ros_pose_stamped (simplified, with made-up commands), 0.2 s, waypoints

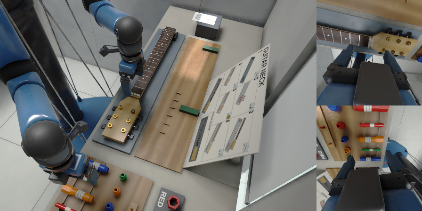R 373 -424 123, 0 0 -100, -99 -17 0, 94. L 388 -58 126, 0 0 -100, -1 -100 0, 94. Base. Camera 631 -537 742, -16 55 -82, 94 33 3
right_pose: {position: {x: 0.3735, y: -0.4240, z: 0.1228}, orientation: {x: -0.764, y: 0.645, z: 0.001, w: 0.000}}
right_gripper: {position: 0.0940}
left_pose: {position: {x: 0.3878, y: -0.0583, z: 0.1262}, orientation: {x: 1.000, y: -0.003, z: -0.001, w: 0.001}}
left_gripper: {position: 0.0938}
base: {forward: 0.0000, left: 0.0000, turn_left: 0.000}

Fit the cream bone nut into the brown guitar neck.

right_pose: {position: {x: 0.3736, y: -0.4241, z: 0.1425}, orientation: {x: -0.764, y: 0.645, z: 0.001, w: 0.000}}
left_pose: {position: {x: 0.3880, y: -0.0584, z: 0.1460}, orientation: {x: 1.000, y: -0.003, z: -0.002, w: 0.000}}
